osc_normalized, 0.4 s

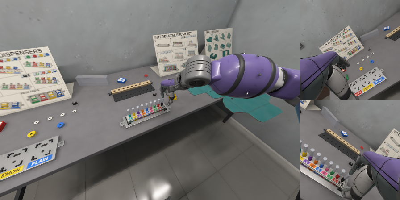R 466 -255 104, 0 0 -100, 100 0 0, 25, tips 15 19 124, 15 75 125, 6 43 74, -10 40 66. L 379 358 323, 0 0 -100, -100 0 0, 96, tips 15 12 123, 21 -106 124, 4 -106 125, -13 -107 122. Base. Head -25 45. Camera 184 -35 441, 64 -31 -70, -43 -90 0

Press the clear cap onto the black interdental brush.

[-0.017, -0.012, -0.107, 0.003, 0.006, 0.000, 0.48, 0.000, 0.000, 0.000, 0.000, 0.000, 0.000, 0.000, 0.000, 0.000, 0.000, 0.000, 0.000, 0.000, 0.000, 0.000, 0.000, 0.000, 0.000, -1.00, 0.000, 0.000, 0.000, 0.000, 0.000, 0.000, 0.000, 0.000, 0.000, 0.000, 0.000, 0.000, 0.000, 0.000, 0.000, 0.000, 0.000]
